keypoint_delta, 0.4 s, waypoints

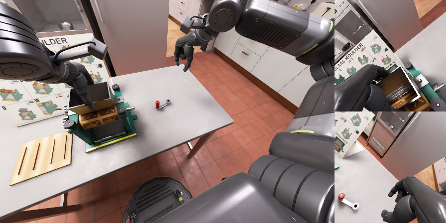R 75 253 429, 0 100 -1, -55 1 84, 21, tips 15 22 124, 15 72 125, 6 44 74, -10 40 66, -21 39 59. L -231 270 258, 0 100 1, 38 1 -92, 82, tips 15 1 125, 21 -97 126, 4 -94 125, -13 -95 121, -28 -92 108. Base. Camera 1265, 5 80 60, 100 -6 0

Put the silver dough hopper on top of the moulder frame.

R499500499503500497498500505t500500501i500500500m500500500r500500500l500500500 L500500501504500489497502505t500506500i500495499m500494500r500494500l500496498 B500500501
